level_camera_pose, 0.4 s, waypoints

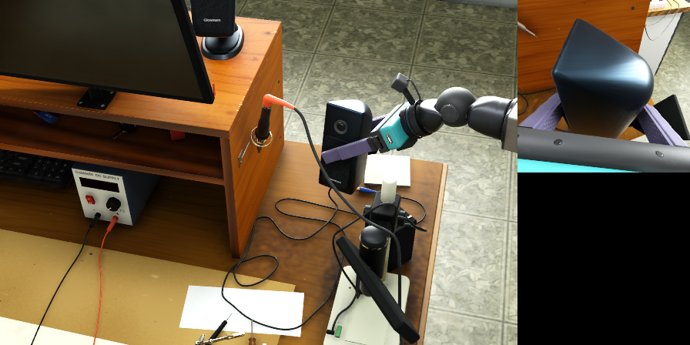R 129 1011 1195, -73 59 34, 52 16 84, 101. Camera 1149, -3 67 74, 100 4 0
R532753549427559534552516584101

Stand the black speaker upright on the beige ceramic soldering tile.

R541756556434557550561501579091
